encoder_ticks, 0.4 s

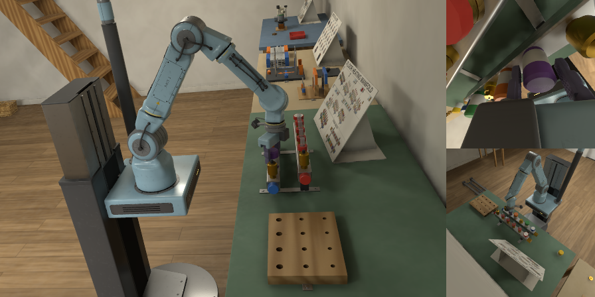R joints 7 25 5 114 -16 48 18, 504 -26 935, -1 0 -100, -51 -86 0, 51. Torso joints 488. Base. Camera 536 -1285 1591, -15 89 -44, 99 11 -11
2133,2338,2108,3349,1869,2592,2250,51,488,0,0,2048

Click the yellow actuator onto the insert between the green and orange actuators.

2117,2286,2116,3314,1845,2695,2220,51,488,0,0,2048
